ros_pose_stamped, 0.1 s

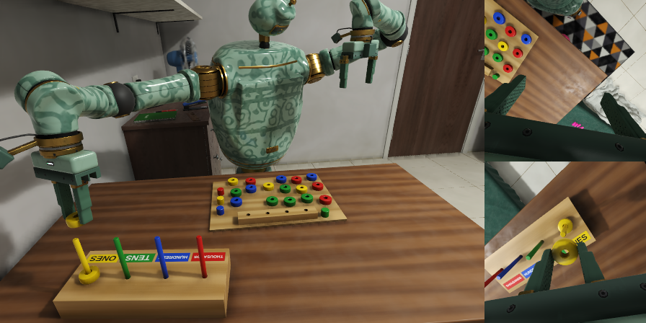R 473 -668 193, 9 -9 -99, -79 -61 -2, 36. L 382 167 326, 0 0 -100, 0 100 0, 110. Camera 996 -588 477, -81 42 -42, 48 87 -5
right_pose: {position: {x: 0.4733, y: -0.6679, z: 0.1928}, orientation: {x: 0.894, y: -0.443, z: 0.061, w: 0.018}}
right_gripper: {position: 0.0356}
left_pose: {position: {x: 0.3816, y: 0.1671, z: 0.3258}, orientation: {x: -0.002, y: 1.000, z: 0.002, w: 0.002}}
left_gripper: {position: 0.1100}

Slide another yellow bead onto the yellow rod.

right_pose: {position: {x: 0.4759, y: -0.6708, z: 0.1900}, orientation: {x: 0.894, y: -0.443, z: 0.061, w: 0.018}}
right_gripper: {position: 0.0000}
left_pose: {position: {x: 0.3815, y: 0.1672, z: 0.3260}, orientation: {x: -0.003, y: 1.000, z: 0.002, w: 0.002}}
